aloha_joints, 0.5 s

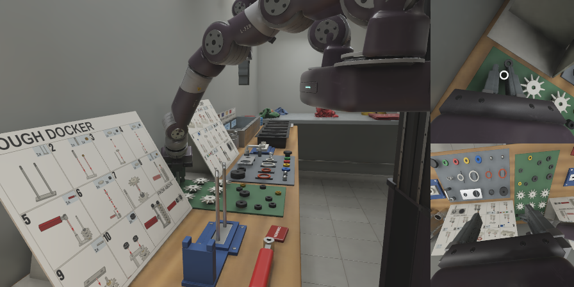R joints 19 1 15 130 0 35 -19, 309 -277 339, 0 0 -100, 0 100 0, 94. L joints -30 85 13 47 66 24 78, 523 -178 30, 15 -52 -84, -96 -28 0, 19. Torso joints 881. Base. Camera 246 719 326, 16 -97 -19, -99 -16 -2
[-0.529, 1.492, 0.219, 0.812, 1.144, 0.422, 1.358, 0.20, 0.338, 0.019, 0.254, 2.264, 0.001, 0.605, -0.338, 1.00, 0.881, 0.000, 0.000, 0.000]

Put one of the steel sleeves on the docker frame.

[-0.527, 1.363, 0.274, 0.900, 1.175, 0.416, 1.322, 0.10, 0.338, 0.018, 0.255, 2.264, 0.001, 0.605, -0.338, 1.00, 0.881, 0.000, 0.000, 0.000]
